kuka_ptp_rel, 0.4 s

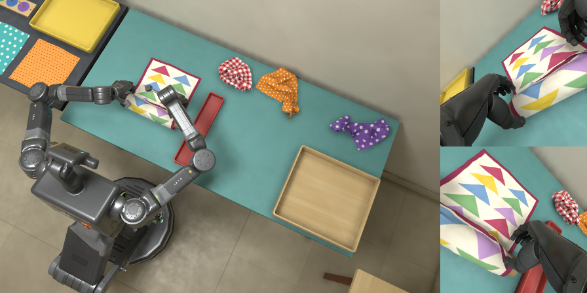R joints 92 28 -74 87 71 -94 55, 551 -105 63, -39 -1 -92, 92 1 -39, 41, tips 15 19 125, 21 75 125, 4 75 125, -13 76 122, -27 78 109. L joints 84 36 -67 115 51 -98 69, 511 110 81, -6 0 -100, -100 -1 6, 66, tips 14 -6 124, 21 -87 125, 4 -87 125, -12 -87 122, -27 -90 109. Torso joints 185. Base. Camera 71 -559 1626, 25 11 -96, 43 -90 1

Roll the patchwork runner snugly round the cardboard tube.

R: PTP_REL {A1 -0.13, A2 3.21, A3 0.18, A4 8.95, A5 -5.30, A6 1.86, A7 5.13}
R: GRIP(56.2)
R: SET_thumb({thumb_x -0.1, thumb_y -5.8, thumb_z 0.0})
R: SET_index({index_x 0.0, index_y 6.4, index_z 0.1})
R: SET_middle({middle_x -0.1, middle_y 5.9, middle_z 0.1})
R: SET_ring({ring_x 0.0, ring_y 5.6, ring_z 0.0})
R: SET_little({little_x -0.1, little_y 5.4, little_z 0.1})
L: GRIP(66.2)
